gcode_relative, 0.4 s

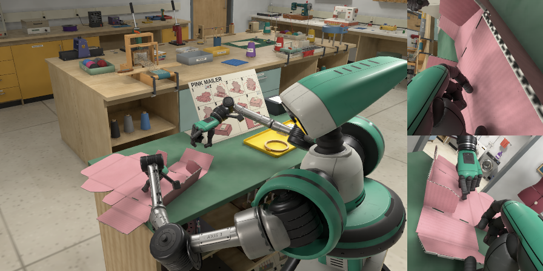R 622 -203 70, 10 35 -93, 24 90 36, 28, tips 16 17 107, 16 77 108, 6 43 75, -10 40 66, -21 39 59. L 654 50 8, 49 7 -87, -15 99 -1, 35, tips 12 -13 115, 14 -82 116, 6 -43 74, -10 -40 66, -21 -39 60. Base. Camera -133 835 734, 52 -74 -43, -82 -58 0

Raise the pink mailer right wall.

T1 G91 G1 X-1.2 Y-3.1 Z-20.9 A2.0 B-0.4 C2.0 S28.5
T2 G91 G1 X0.5 Y-0.5 Z-4.0 A0.0 B0.0 C0.0 S44.6
T2 M100 (thumb) 2.7 2.7 0.2
T2 M100 (index) 1.2 -2.3 0.9
